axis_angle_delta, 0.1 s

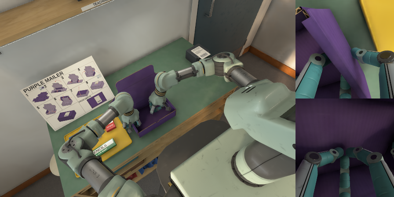R 497 -31 848, 6 35 -94, 45 83 33, 6, tips 0 -11 146, 9 5 146, -9 5 146. L 486 108 845, 0 0 -100, -4 100 0, 3, tips 0 20 143, 5 0 142, -4 0 141. Base. Camera 51 164 1670, 54 -21 -82, -53 -84 -13

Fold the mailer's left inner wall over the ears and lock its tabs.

right position: 0.2 0.2 -0.1; rotation: -0.68 0.70 0.22 0.2; gripper: 0.6; thumb: 0.0 -0.1 0.1; index: 0.0 0.0 0.0; middle: 0.0 0.0 0.0
left position: 0.2 0.2 -0.2; rotation: -0.04 0.84 0.54 0.1; gripper: 2.7; thumb: 0.0 -2.4 -1.4; index: -3.2 1.5 -3.0; middle: 3.0 1.5 -2.9
